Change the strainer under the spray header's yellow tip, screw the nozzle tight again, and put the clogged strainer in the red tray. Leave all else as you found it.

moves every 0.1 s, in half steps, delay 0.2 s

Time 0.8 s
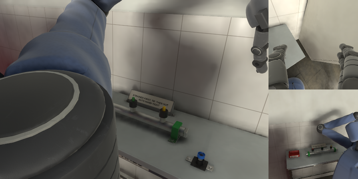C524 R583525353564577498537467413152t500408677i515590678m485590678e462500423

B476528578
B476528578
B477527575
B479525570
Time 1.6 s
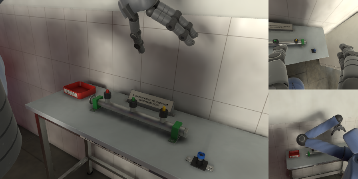C524 R516525398559577525569467436152t500408677i515590678m485590678e377501412

B494508520
hold
hold
hold
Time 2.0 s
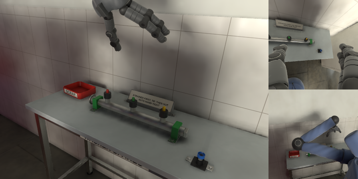C524 R501525404557577530575467442152t500408677i515590678m485590678e358501404

hold
hold
hold
hold
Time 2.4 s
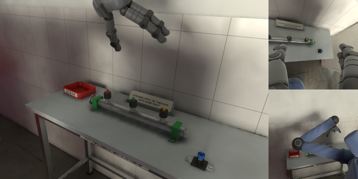C524 R501525404557577530575467442152t500408677i515590678m485590678e357501404

hold
R510512503507510507500t500505500i500495500m500495500e502490500
R517528511514520514500t500512500i500488500m500488500e509472497
R520532513517526519500t500511500i500489500m500489500e512464498
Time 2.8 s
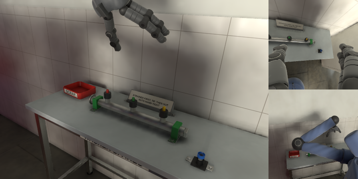C524 R501525404557577530574468442152t500408677i515590678m485590678e357501404

R521530511519526519500t500510499i500490499m500490499e513456496
R519530511519528519500t500507499i500490499m500490499e513452492
R517528511517528519500t500506500i500489500m500489500e514450490
R517530511515528519500t500506500i500488500m500488500e524464502
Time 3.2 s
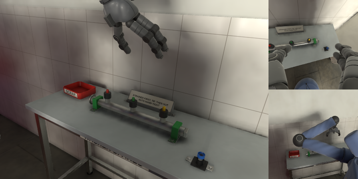C524 R506533407551581529565486425129t500423677i515575678m485575678e360492403

R519532511515528519500t500507500i500488500m500488500
R520536513515528519500t500508500i500488500m500488500e539488522
R520538513515528519500t500508500i500488500m500488500e533468507
R521536511515530519500t500508500i500488500m500488500e535468507
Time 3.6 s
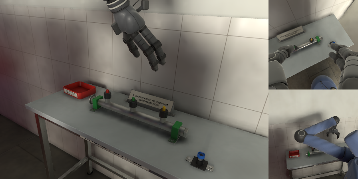C524 R510541410546584528548504412106t500431677i515560678m485560678e365483403

R519534511515530519500t500509500i500488500m500488500
R521536511513530518500t500509500i500495500m500495500e543488521
R520538513513530518500t500510500i500495500m500495500e544464507
R520538513513530518500t500510500e545466509
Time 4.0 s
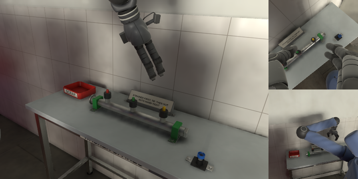C524 R515549414540587528526519405081t500442677i515546678m485546678e373478406

R519538511513530518500t500501500i500499500m500499500e550488520
R521540511511532518500t500507499i500493499m500493499
R520542513509532518500t500503500i500499500m500499500
R520540513509532520500t500505500
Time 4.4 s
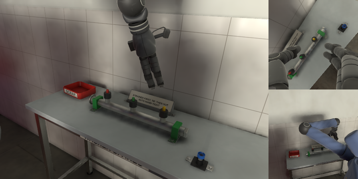C524 R519558417533590528500529404070t500450677i515543678m485543678e383472408

R521540511511532520500t500507500i500496500m500496500e561478513
R519538509509532518500t500502500i500501500m500501500e557460501
R517534509509530518500e552474506
R517536511507530517500t500499500e554498516
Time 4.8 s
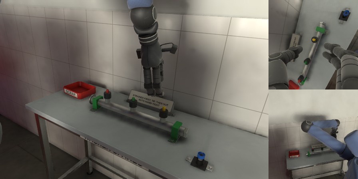C524 R523567420528592526476533409062t500456676i515540678m485540678e394471413

R520542513507532517500e555510523
R522544515506532515500e555514523
R519540511506532515500e556514521
R511522506511552518500
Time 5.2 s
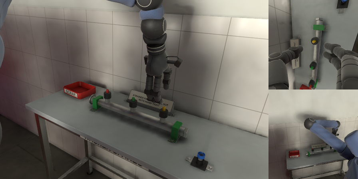C524 R528577424521594526448533421062t500457676i515542678m485542678e405468415

R502506498517576523500
R496496497519588523500
R497494495519592523500e507484493
R498496498516592525500
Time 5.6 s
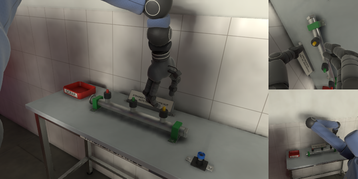C524 R530582425518595526415528455062t500457676i515542678m485542678e413467416

R500498498516592525500
R500498498516592525500
R498496498519590523500e510480489
R498494498519590523500
